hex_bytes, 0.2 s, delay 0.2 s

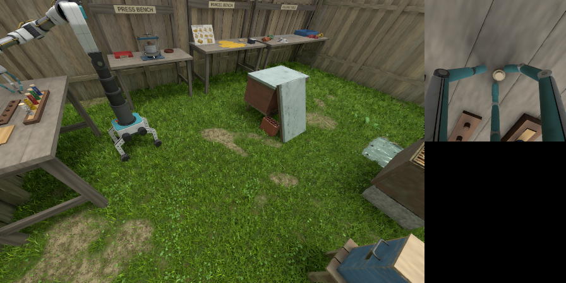R -1578 622 1113, 0 100 0, 87 0 49, 39, tips 0 -26 200, 22 13 200, -22 13 200. Base. Camera 1446, 3 72 70, 100 -5 0

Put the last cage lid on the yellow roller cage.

8007FF80F800800800C908008138007EE7F38008147F2800800800800
